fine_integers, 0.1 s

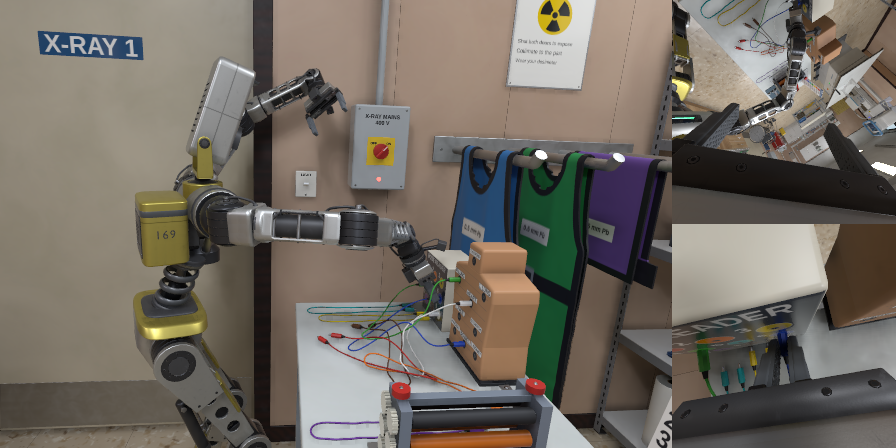R 607 -312 916, 48 -19 -86, -37 -93 0, 11. L 439 46 1391, -10 -78 -62, 51 -58 64, 110. Base. Camera -197 -1172 1385, 47 85 -23, 88 -48 4
60712,-31156,91646,28842,-5550,7991,1146,43853,4568,139099,22031,5540,-4063,11000,0,0,0

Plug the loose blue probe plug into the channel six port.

60461,-31060,91664,28837,-5549,8032,45,43782,4590,139129,22030,5534,-4058,11000,29,-11,0
